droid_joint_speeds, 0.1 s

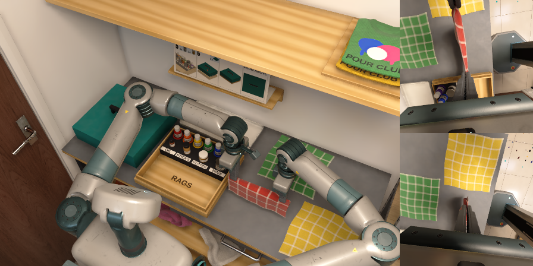R joints 100 49 -89 119 -80 94 -20, 520 -240 167, 0 0 -100, -100 0 0, 4. L joints 103 11 -92 102 102 -87 0, 521 -50 168, 0 -1 -100, -100 0 0, 2. Torso joints 625. Base. Camera -209 -431 1404, 52 37 -77, 51 -86 -7

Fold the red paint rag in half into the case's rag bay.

[0.00, 0.00, 0.00, 0.00, 0.00, 0.00, 0.00, 0.97, 0.01, 0.00, 0.01, -0.01, 0.01, -0.01, -0.01, 0.98, 0.000, 0.000, 0.000, 0.00]
